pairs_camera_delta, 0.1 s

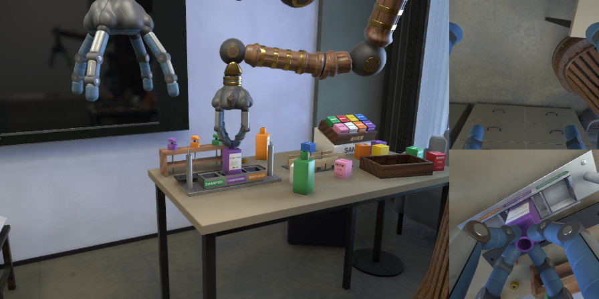R 25 -29 1233, 0 97 24, -66 -18 73, 18, tips 0 -18 179, 19 0 178, 0 20 179, -19 0 179. L -209 -128 778, 0 97 24, 26 -23 94, 195, tips 0 110 179, 110 0 179, 0 -110 179, -110 0 179. Base. Camera 418, 0 -97 -24

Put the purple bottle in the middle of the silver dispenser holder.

R: position x=+0 y=+4 z=+2 grip=-15 thumb thumb_x=+0 thumb_y=+14 thumb_z=-8 index index_x=-19 index_y=+0 index_z=-11 middle middle_x=+0 middle_y=-21 middle_z=-12 ring ring_x=+19 ring_y=-1 ring_z=-11 | L: position x=+0 y=+0 z=+0 | base forward=+0 left=+0 turn_left=+0.0
